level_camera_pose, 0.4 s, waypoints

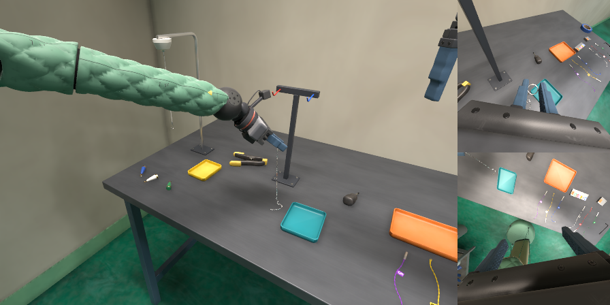R 366 105 372, 0 100 0, 100 0 1, 110. L 152 345 662, 77 63 9, 14 -3 -99, 21. Camera 1422, 0 49 87, 100 0 0
R592526343500600500600500501110 L538586416577563509514497401021

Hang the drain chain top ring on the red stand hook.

L536561420580543543548499412016
